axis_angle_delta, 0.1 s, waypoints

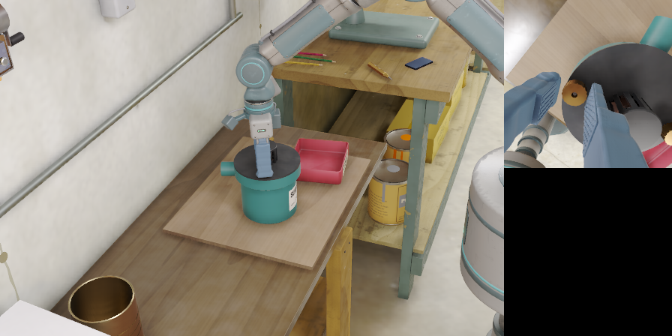R 604 200 179, -1 0 -100, 55 -84 0, 31. Base. Camera -58 1294 1017, 45 -70 -55, -86 -50 -6

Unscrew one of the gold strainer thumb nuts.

position: -0.1 0.2 -1.0; rotation: 0.41 -0.90 0.10 0.1; gripper: 0.0
base: 0.0 0.1 0.0
